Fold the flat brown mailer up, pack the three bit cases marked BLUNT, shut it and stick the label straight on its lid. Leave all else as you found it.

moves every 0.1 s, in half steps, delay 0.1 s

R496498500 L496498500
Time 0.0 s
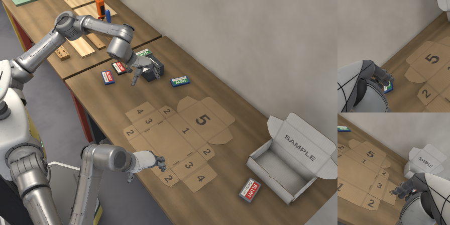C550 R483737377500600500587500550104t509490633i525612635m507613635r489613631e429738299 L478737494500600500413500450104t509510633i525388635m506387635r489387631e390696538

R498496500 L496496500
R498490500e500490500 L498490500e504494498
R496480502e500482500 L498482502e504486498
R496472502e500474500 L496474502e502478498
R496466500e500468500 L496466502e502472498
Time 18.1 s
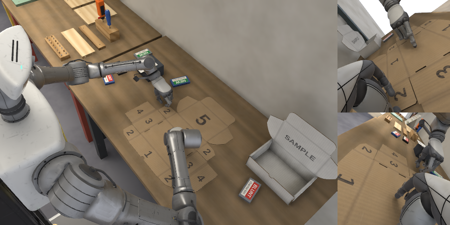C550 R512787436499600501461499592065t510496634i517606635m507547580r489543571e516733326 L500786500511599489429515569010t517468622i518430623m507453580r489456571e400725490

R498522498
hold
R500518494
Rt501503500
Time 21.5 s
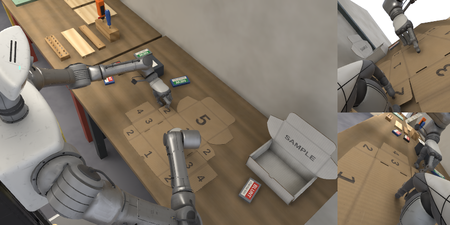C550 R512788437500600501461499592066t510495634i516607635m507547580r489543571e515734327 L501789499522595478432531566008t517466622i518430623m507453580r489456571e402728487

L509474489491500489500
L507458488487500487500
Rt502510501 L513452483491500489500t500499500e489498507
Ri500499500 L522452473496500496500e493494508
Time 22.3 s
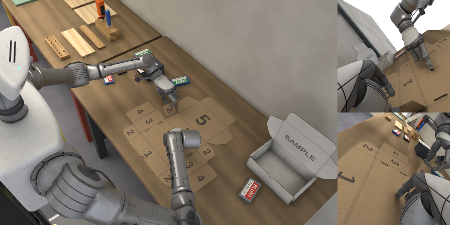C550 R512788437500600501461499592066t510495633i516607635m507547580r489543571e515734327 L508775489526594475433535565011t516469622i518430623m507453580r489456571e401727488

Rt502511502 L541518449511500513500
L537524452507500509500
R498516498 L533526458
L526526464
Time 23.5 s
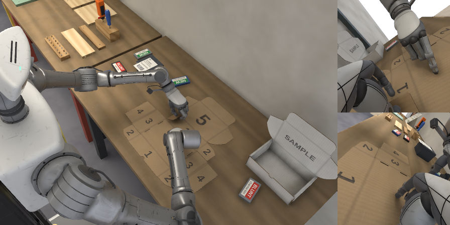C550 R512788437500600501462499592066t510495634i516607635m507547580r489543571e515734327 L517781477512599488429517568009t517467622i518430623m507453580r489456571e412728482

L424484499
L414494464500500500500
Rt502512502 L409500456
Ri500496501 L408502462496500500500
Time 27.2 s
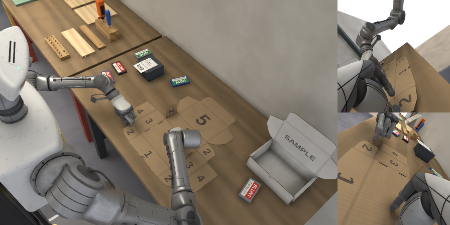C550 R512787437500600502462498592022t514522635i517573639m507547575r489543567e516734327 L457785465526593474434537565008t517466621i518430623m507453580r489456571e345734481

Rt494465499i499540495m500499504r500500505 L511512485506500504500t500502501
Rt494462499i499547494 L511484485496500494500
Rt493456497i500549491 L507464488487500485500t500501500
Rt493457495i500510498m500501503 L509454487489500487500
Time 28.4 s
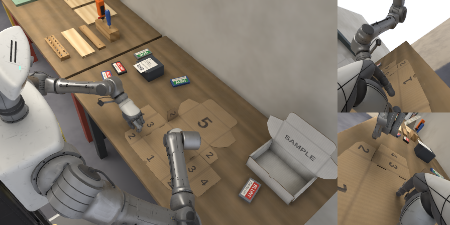C550 R511789437499600503461497592085t507479629i516613634m507547580r489543571e515734327 L469776449521596479432529567010t517468622i518430623m507453580r489456571e356737481

Rt502511503i501484503 L531524458
Rt501508502i501483504 L524528466
Rt501506500 L518532473
Rt500501500i501483503 L513534481
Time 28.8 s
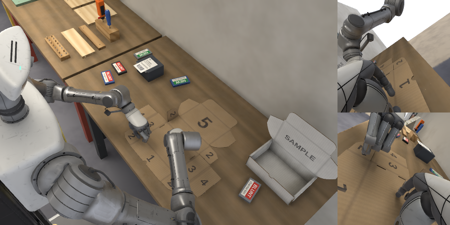C550 R512789437499600504461496592076t509487629i516610634m507547580r489543571e515734326 L475782441518597481431526568010t517468622i518430623m507453580r489456571e364742476

Rt500502501 L507526488502500500500
Rt500499500 L496492504506500504500
Ri501484502 L483456519509500509500
Rt500502500 L465450546513500513500e488470537
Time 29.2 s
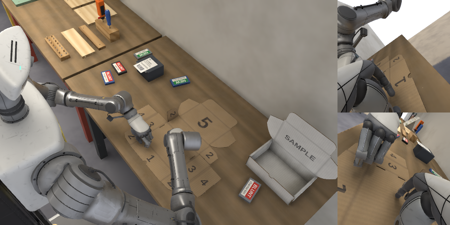C550 R511789437499600504461496592074t509487629i516607635m507547580r489543571e515734326 L477786439517597483431524568010t517468622i518430623m507453580r489456571e366744475

Rt500501500 L455462567515500517500
Rt500502501 L485474581511500511500
Rt500499501 L516484589504500504500
Rt501503501i502485503 L518494595498500500500
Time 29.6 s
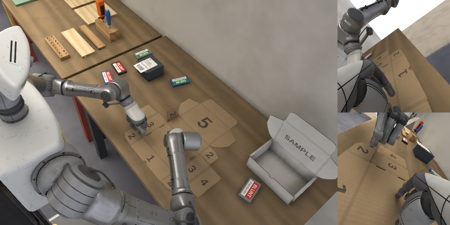C550 R511789437499600504461495592073t509488629i516606635m507547580r489543571e515735326 L470778452508599492429511570010t517468622i518430623m507453580r489456571e364736484

Rt500501500 L500500598498500498500
Rt500504500 L479504599498500498500
Rt500501500i501486502 L469506598498500498500
Rt500502500 L468508596498500498500
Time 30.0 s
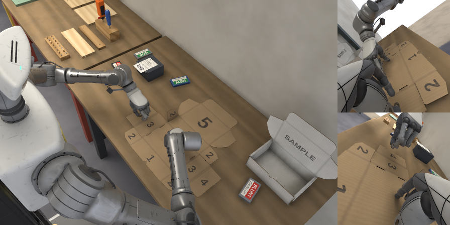C550 R511789437499600505462495592071t509489629i516605636m507547580r489543571e515735326 L470778476509599490429513570010t517468622i518430623m507453580r489456571e363727492

Rt500499500 L470514592498500498500
Rt499497500i501487502 L475536577
Rt500499500 L480556555
Rt500499500 L490542527
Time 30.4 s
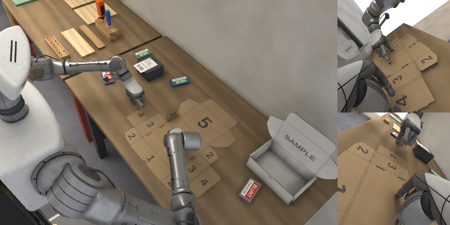C550 R511789437499600505462495592071t509489629i516605636m507547580r489543571e515735326 L465782493511599489430516569010t517468622i518430623m507453580r489456571e361724494

Rt500502500i501488502
hold
Rt500501500
Ri501488502
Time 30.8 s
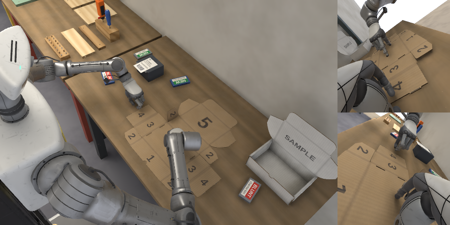C550 R511789437499600504462495592071t509489629i516605636m507547580r489543571e515735326 L464788497511599489430515570010t517468622i518430623m507453580r489456571e363725494

Rt500498500
Rt500500501i501489501
Rt500499500 L500500496
Rt500501500
hold
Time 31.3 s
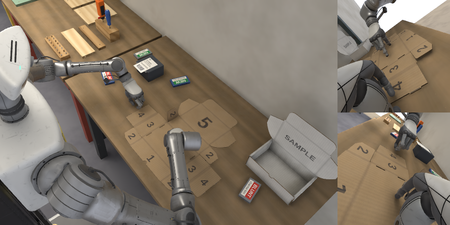C550 R511789437499600504462495592072t509488630i516605635m507547580r489543571e515734326 L464788497511599489430515570010t517468622i518430623m507453580r489456571e362725493

hold
R501514492 L496484466500498498500
R501518492t500499500 L490472433
Rt500501500i501490502 L488476413500498500500
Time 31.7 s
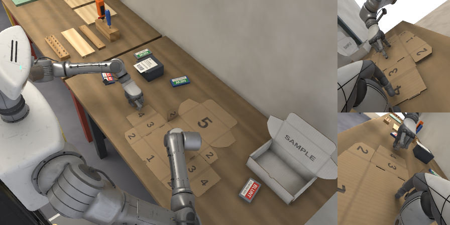C550 R511789437499600505461495592072t509489629i516605635m507547580r489543571e515735326 L463786492511599489429516569010t517468622i518430623m507453580r489456571e361726493

Rt500499500 L490488405e472522474
Rt500501500 L490494403
Rt500499500 L490496405498498498500
Rt500501500 L490508411
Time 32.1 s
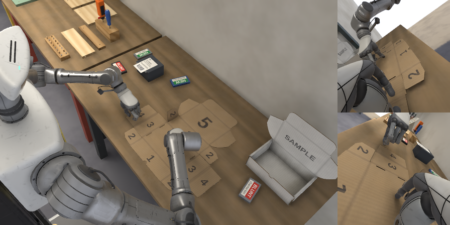C550 R511789437499600505461495592072t509489629i516606635m507547580r489543571e515734326 L460783472511599490429515568010t517468622i518430623m507453580r489456571e353729488

Rt500499500 L491518423
Rt500501500 L495514454
Rt500498500i502490503
Rt500501500
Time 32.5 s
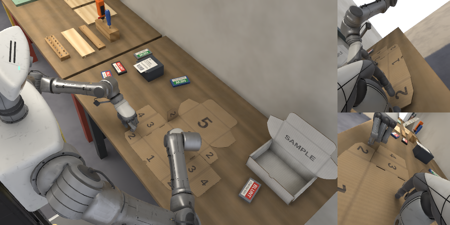C550 R511789437499600505461495592072t509489629i516606635m507547580r489543571e515735326 L459786459512599489428516568010t517468622i518430623m507453580r489456571e350734482

Rt500499500i502491502 L500500500
Rt500501500
Rt500499500
Rt500501500 L500510500
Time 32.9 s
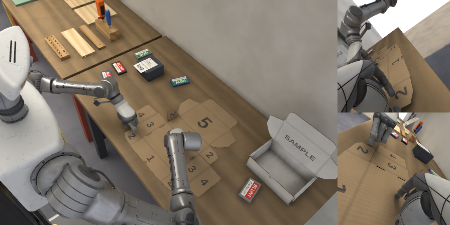C550 R512789437499600505462495592071t509489629i516605636m507547580r489543571e515735326 L458786459512599489428516568010t517468622i518430623m507453580r489456571e350734482

Rt500499500i501492501 L498528500500500502500
Rt500501500 L498532496
Rt500499500 L505520492
Rt500501500 L507508490
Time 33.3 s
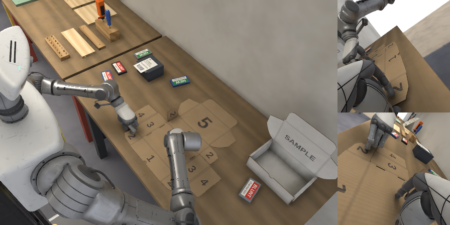C550 R511789437499600505462495592072t509489629i516606635m507547580r489543571e515735326 L458791459511599489428516568010t517468622i518430623m507453580r489456571e350736481

Rt500499500 L507502492500500498500
Rt500501500i501492502 L505500492495500492500
Rt500499500 L502496496485500485500t500500501
Rt500501500 L498492500477500478500
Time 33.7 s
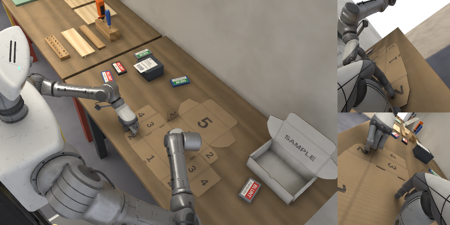C550 R511789437499600505462495592072t509489629i516606636m507547580r489543571e515734326 L460791457515598486429521567011t516469622i518430623m507453580r489456571e351737480

Rt500499500 L496488502476498474500
Rt500501500 L498482500478498474500
Rt500499500 L502474498483500481500t501497500
Rt500501500i501493501 L507468492491500489500
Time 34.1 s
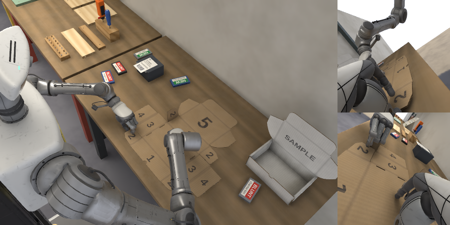C550 R511789437499600505461495592071t509489629i516606636m507547580r489543571e515734326 L460788457532590470434543561013t516471623i518430623m507453580r489456571e345736478

Rt500499500 L509468489
Rt500501500 L511470485t501495499
Rt500499500 L513472483t501495498
Rt500501500 L507484492504500504500
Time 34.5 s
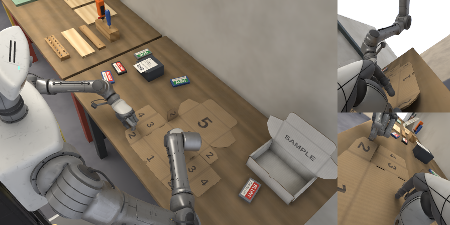C550 R511789437499600505461495592072t509489629i516606635m507547580r489543571e515734326 L462780455534588468435547560012t516470623i518430623m507453580r489456571e345736479

Rt500499500 L491504509509500511500t501495499
Rt500501500 L483528521513500515500
Rt500499500i502493502 L483550521515500517500
Rt500501500 L487548513513500515500t500502500
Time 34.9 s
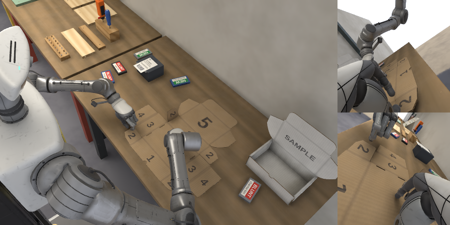C550 R511789437499600505461495592072t509489629i516606635m507547580r489543571e515734326 L459784458527593475432537563008t517466622i518430623m507453580r489456571e345734481

Rt500499500 L496524506
Rt500501500
Rt500499500 Lt500502501
Rt500501500i501493501
Rt500498500 L500500500
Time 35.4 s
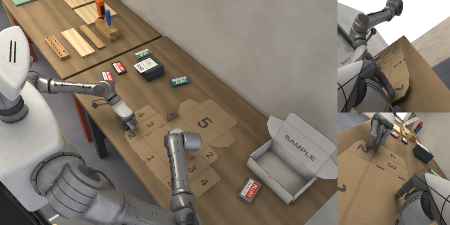C550 R512789437499600505462495592072t509489630i517606636m507547580r489543571e515734326 L458789460522595479430531565010t517468622i518430623m507453580r489456571e346734481

Rt500501500 L500502500
Rt500499500 L504504494502502500500
Rt500501500 L511504485502502502500
Rt500499500 L513494483498500498500
Rt500501500 L509474489491498489500
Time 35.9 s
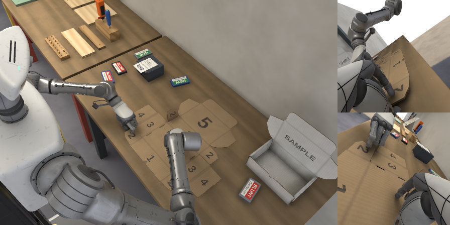C550 R512789437499600505462495592072t509489629i516606635m507547580r489543571e515734326 L459790458522595479431530566010t517469622i518430623m507453580r489456571e348735480

Rt500499500 L507458490487500485500
Rt500501500 L511450485491500489500
Rt500499500 L520452475t500499499
Rt500501500i501494501 L528458466502500504500
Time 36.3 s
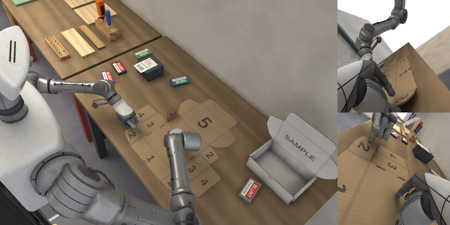C550 R511789437499600505462495592072t509489629i516606635m507547580r489543571e515734326 L461782456529592473433540563011t516469623i518430623m507453580r489456571e346735480

Rt500499500 L535468458507500509500
Rt500501500i501494502 L539480452509500511500t501498500
Rt500499500 L541498449511500511500
Rt500501500 L539518448511500511500e560534476
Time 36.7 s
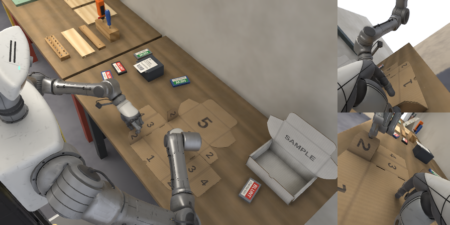C550 R512789437499600505462495592072t509489629i516606635m507547580r489543571e515734326 L468775447524594477431534564011t517469622i518430623m507453580r489456571e354737481

Rt500499500 L537526452507500509500e552536469
Rt500501500 L533526458
Rt500499500 L528526466
Rt500501500i501494501 L524530472
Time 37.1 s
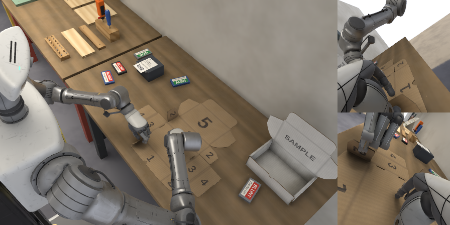C550 R512789437499600505461495592072t509489630i516606636m507547580r489543571e515735326 L476780438518597482429525566010t517468622i518430623m507453580r489456571e364743475

Rt500498500 L518534477
Rt500501500 L511534483
Rt500499500 L502512494504500502500
Rt500501500 L491472511508500507500
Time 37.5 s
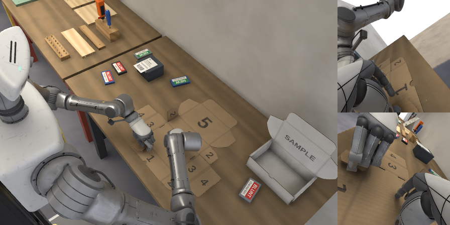C550 R512789437499600505461495592072t509489630i516606636m507547580r489543571e515735326 L480787433518597482429526566010t517468622i518430623m507453580r489456571e368747471

Rt500499500 L474450534511500511500
Rt500501500 L452454557515500515500t500501500
Rt500499500 L463470576513500515500e489458551
Rt500501500 L502480588e511460547
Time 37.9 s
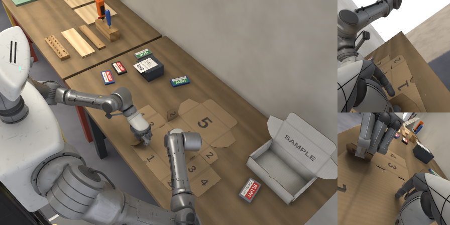C550 R512789437499600505461495592072t509489630i516607635m507547580r489543571e515735326 L474780439511599490428515568009t517467622i518430623m507453580r489456571e367742477

Rt500499500i501493501 L520490596500500502500e515462543
Rt500501500 L506498599498500498500e498462538
Rt500499500 L486502597496500498500e482464533
Rt500501500 L471506598498500498500e474466528
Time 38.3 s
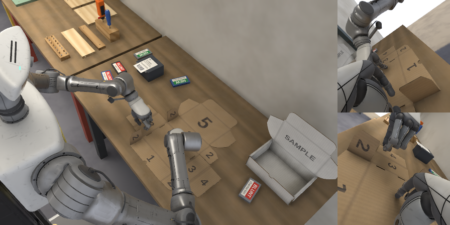C550 R512789437499600505461495592072t509489629i517607635m507547580r489543571e515734326 L475778460509599492427512568010t517468622i518430623m507453580r489456571e367734486

Rt500499500 L465508598498500498500e472470524
Rt500501500 L466510596498500498500
Rt500499500 L470524586
Rt500501500 L476550567500500500500
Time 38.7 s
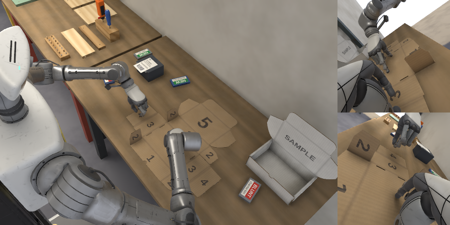C550 R512789437499600505461495592072t509489629i516606635m507547580r489543571e515735326 L468779481511599490428515568010t517468622i518430623m507453580r489456571e361727492

Rt500499500 L483552541500500500500
Rt500501500 L493526516
Rt500499500 L500504502
Rt500501500
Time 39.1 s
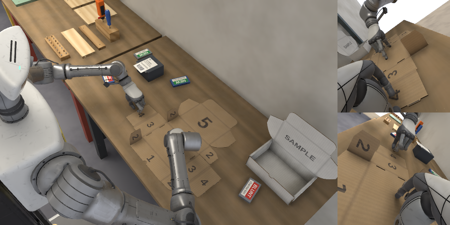C550 R512789437499600505461495592072t509488629i516606635m507547580r489543571e515734326 L465788491511599489428516568010t517468622i518430623m507453580r489456571e361727492

Rt500499500
Rt500501500 L500506498
Rt500499500i501493502 L502518496
Rt500501500 L504520494
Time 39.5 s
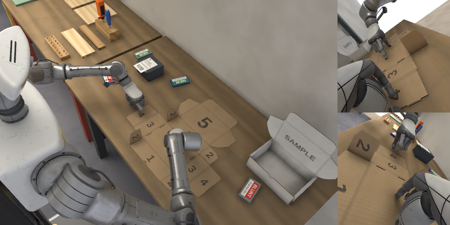C550 R512789437499600505461495592072t509488629i516606635m507547580r489543571e515734326 L465788491511599489428515568010t517468622i518430623m507453580r489456571e361727492

Rt500499500 L507512492
Rt500501500 L507506492500500498500
Rt500499500 L505502492498500496500
Rt500501500 L503498492493500491500
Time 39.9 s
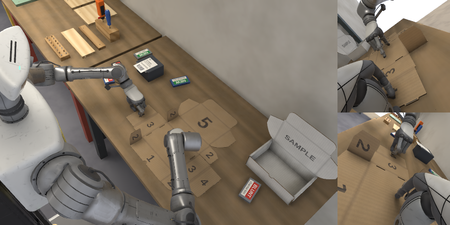C550 R512789437499600505461495592072t509489629i516606636m507547580r489543571e515734326 L466791490511599489428516568010t517468622i518430623m507453580r489456571e363729490

Rt500499500 L500496498485500485500
Rt500501500 L498494500479500479500
Rt500499500 L498490500476500474500
Rt500501500 L498484500478500474500t500498500
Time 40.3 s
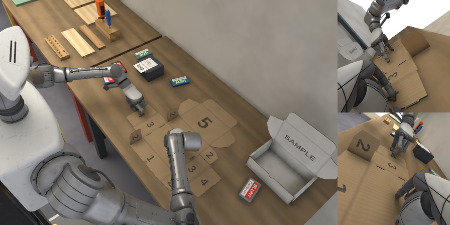C550 R512789437499600505461495592072t509488629i516606636m507547580r489543571e515734326 L466790489521596480430529566012t516470622i518430623m507453580r489456571e361731488

Rt500499500 L502478498483500481500
Rt500501500 L505474492491500489500
Rt500499500 L509474489t501495500
Rt500501500 L511476487
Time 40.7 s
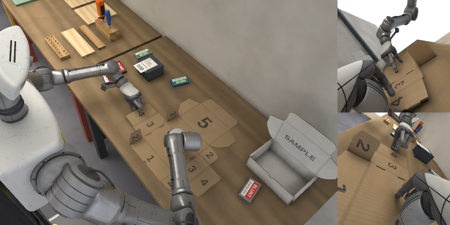C550 R511789437499600505461495592072t509488629i516606636m507547580r489543571e515734326 L467786489534589469436546561014t516472623i518430623m507453580r489456571e360733486

Rt500499500 L511476485t502492499
Rt500501500i501494501 L513478485t502490498
Rt500499500 L513480483t502489497
Rt500501500i501495501 L513482483t502488497
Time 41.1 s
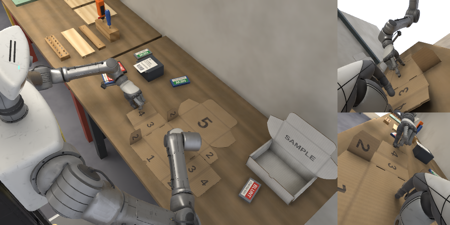C550 R511789437499600505461495592072t509488629i516606636m507547580r489543571e515734326 L468781487534589469435546561016t516474623i518430623m507453580r489456571e359732487

Rt500499500 L511488487t502488498
Rt500502500 L502500496502500504500t502489498
Rt500499500 L491512509509500513500t502491499
Rt500501500 L485532517519500521500t501494500
